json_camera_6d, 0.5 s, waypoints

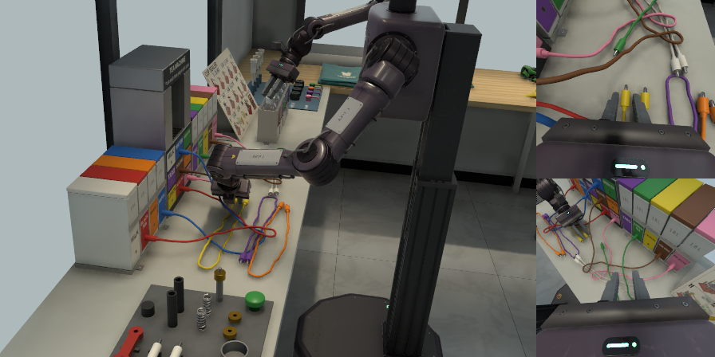R 0 -296 1998, -54 84 -8, -66 -36 66, 24. L -103 64 1771, 6 39 92, 99 11 -11, 24. Base. Camera 1620, 5 -90 -44
{"right": {"position": [0.000, -0.296, 1.998], "rotation": [-0.524, -0.411, -0.746, -0.659, -0.359, 0.660], "gripper": 0.024}, "left": {"position": [-0.103, 0.064, 1.771], "rotation": [0.142, -0.916, 0.375, 0.988, 0.109, -0.109], "gripper": 0.024}, "base": [0.000, 0.000, 0.000]}

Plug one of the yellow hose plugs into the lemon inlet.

{"right": {"position": [-0.001, -0.296, 1.998], "rotation": [-0.524, -0.411, -0.746, -0.659, -0.359, 0.661], "gripper": 0.024}, "left": {"position": [-0.103, 0.066, 1.772], "rotation": [0.137, -0.916, 0.376, 0.988, 0.101, -0.113], "gripper": 0.000}, "base": [0.000, 0.000, 0.000]}
